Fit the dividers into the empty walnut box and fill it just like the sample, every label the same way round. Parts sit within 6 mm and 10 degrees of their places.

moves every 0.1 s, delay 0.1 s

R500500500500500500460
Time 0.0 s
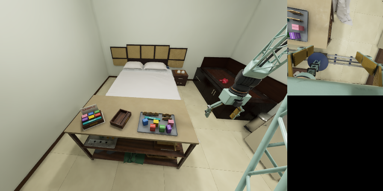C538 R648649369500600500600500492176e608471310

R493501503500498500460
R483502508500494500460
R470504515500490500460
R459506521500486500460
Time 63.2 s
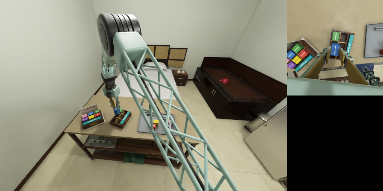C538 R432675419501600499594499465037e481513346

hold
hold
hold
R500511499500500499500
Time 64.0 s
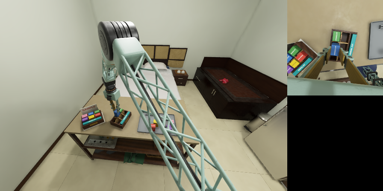C538 R431685419501600499593499464037e478520349

R499523501
R500516500
R500510500501500501510
R500504499501500500504
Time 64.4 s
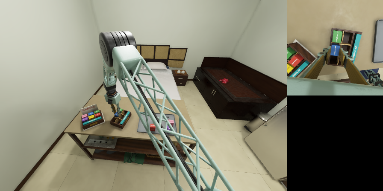C538 R431694419500600500593499464037e477525351

R500502500500500500500
R500500500
hold
hold
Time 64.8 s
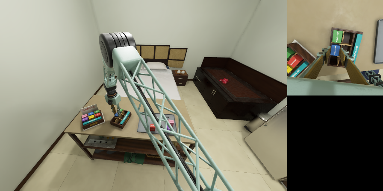C538 R431694419500600500593500464041e476525351

hold
hold
R501490500
R504480499500500500508
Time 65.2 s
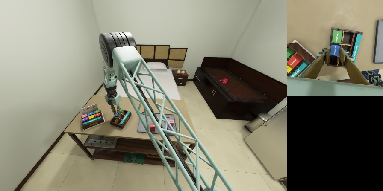C538 R431693419500600500593500464041e477524351

R518475494500498500500
R533477490500496500500
R547484486500495500500
R554490484499495500500
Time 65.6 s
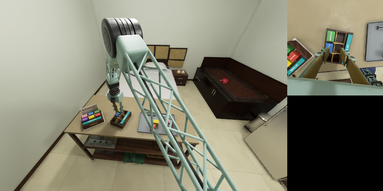C538 R444684415500600501595501469049e486511347

R558496483498495499500
R559499483498494499500
R558500483499494498500
R559500483499494498500
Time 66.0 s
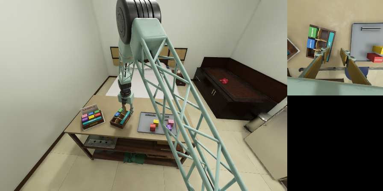C538 R470683408499600501597502477049e500501346

R559500482499494498500
R559500482498494498500
R558500483498494498500
R558500483499494498500
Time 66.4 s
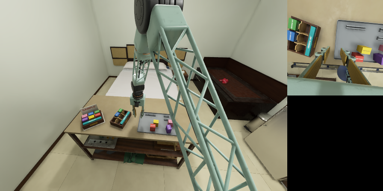C538 R496683400499600501599502487049e516494346

R558500483499494498500
R558500483499494498500
R558501483498495498500
R558500483499495498500
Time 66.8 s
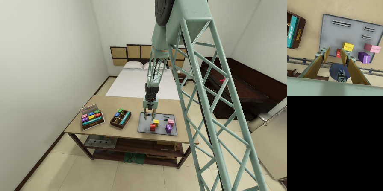C538 R521682393498600501600502496049e532489346

R558500483499494498500
R558501482499494498500
R557503484499494498500
R554506485499495498500
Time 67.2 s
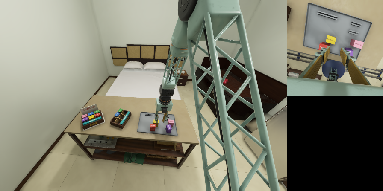C538 R547683385498600501600502505049e550487346

R545511487499496498500
R533514490499497498500
R519514495499498497500
R509512498
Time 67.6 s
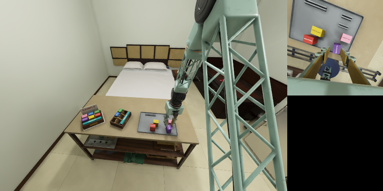C538 R562688381499600500600501510049e561490349

R502508500
hold
hold
hold
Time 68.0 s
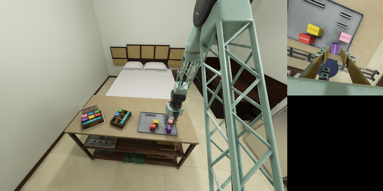C538 R562690381500600500600500510049e561491350

R500507500500499500500
R499513500
R499514501
R499510500
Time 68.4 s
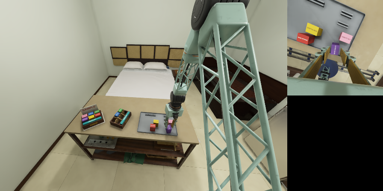C538 R562694381500600499599500511049e561495354

R500505500
hold
hold
R500500500500500500483
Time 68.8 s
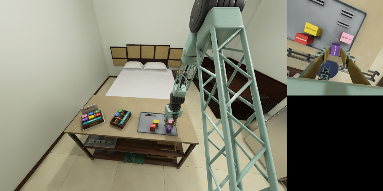C538 R562696381500600500599500511049e561496355

R500500500
hold
hold
hold
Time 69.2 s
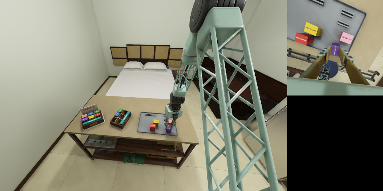C538 R562696381500600500599500511037e561496355

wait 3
R500488500
R500475500
R500460500
R499455500500500500500
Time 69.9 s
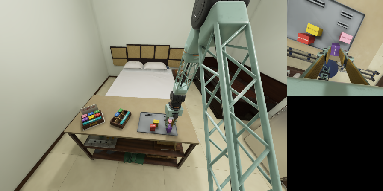C538 R562688381500600500599500511037e560488347

R492458500499501500500
R482467503499502500500
R463478507499504500500
R446485509499506500500
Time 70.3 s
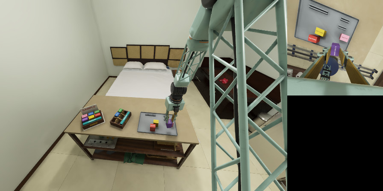C538 R556671382500600500600499508037e554478335

R437492510500506500500
R436497511500506501500
R436500510500506503500
R436501510500507503500
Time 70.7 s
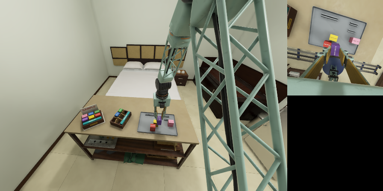C538 R530668386503600500600497498037e535479334

R435500510501507503500
R436500510501507503500
R436500510501507503500
R435501510500507503500
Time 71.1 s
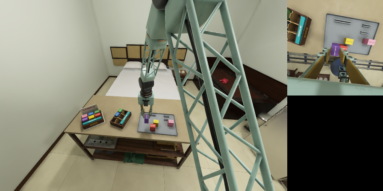C538 R502668390503600500599497487037e518482334

R435501510500506503500
R436501511501506503500
R436501510501507503500
R436501510501507502500
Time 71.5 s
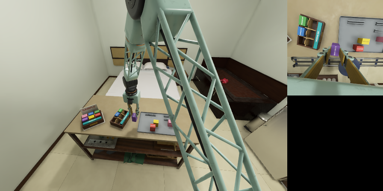C538 R473668395502600499597498477037e501489334

R437502511501507502500
R439504510501506503500
R448509508501505503500
R460513507501504503500
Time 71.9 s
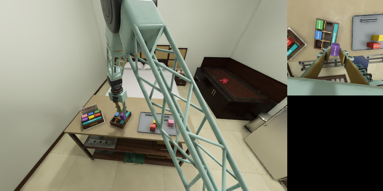C538 R447669399503600499595497468037e487497335

R476515504501503503500
R489514502
R497508501
hold
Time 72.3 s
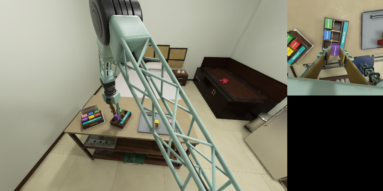C538 R437675400501600500593499464037e482502337

hold
R501500500
hold
hold
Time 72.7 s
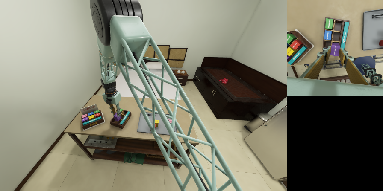C538 R437675400500600500593500464037e483502337

R500510500
R500521499
R500529500
R501529499500500500500
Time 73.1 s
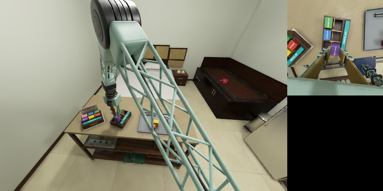C538 R437683400500600500593499464037e480507340

R501526500
R501523500
R501515500
R501510499501500500510
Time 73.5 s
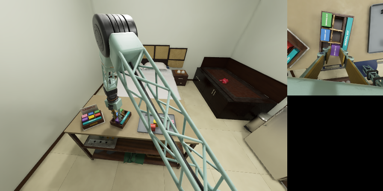C538 R438693400500600499593499464037e478513343

R500505499500500500503
R500501500500500500500
hold
R500499500
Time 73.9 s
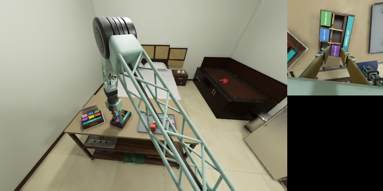C538 R438694400500600500593500464048e477514344

hold
hold
hold
hold
R501490499
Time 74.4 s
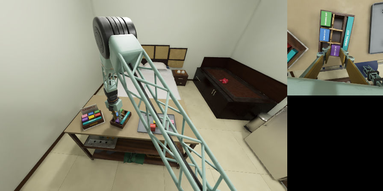C538 R438694400500600500593500464041e477514344

R505479499500500500521
R520474496500498500500
R537478494500497500500
R551485491499496500500
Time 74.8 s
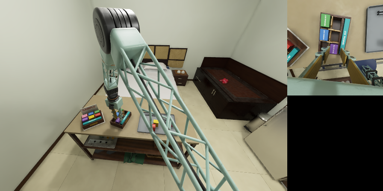C538 R444686399500600501594500466061e485504340

R558491489499495500500
R561497489499495499500
R562499488499495499500
R562500489499494498500
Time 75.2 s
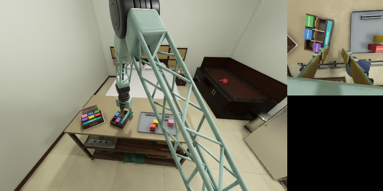C538 R469682394499600501596502473062e501495341

R563500489499494498500
R562500489499495498500
R562501489499495498500
R560503489499495498500
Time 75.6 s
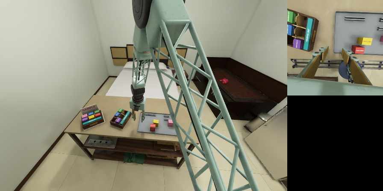C538 R497683390498600501598502481062e517490343

R557505489499495498500
R548510491499496498500
R536514494499497497500
R522515496
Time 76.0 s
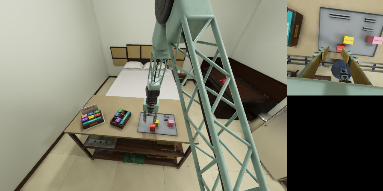C538 R520686385498600501599502488062e531490347

R509513499
R502508500
R500503500
hold
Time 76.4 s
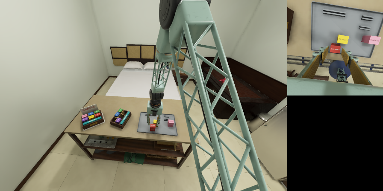C538 R524690385500600500599500489062e531493349

hold
R500507500
R500513500
R500514501
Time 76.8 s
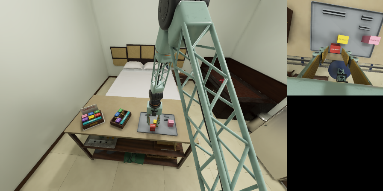C538 R524692385501600500599499489062e530495352

R500510500
hold
R500502500
hold
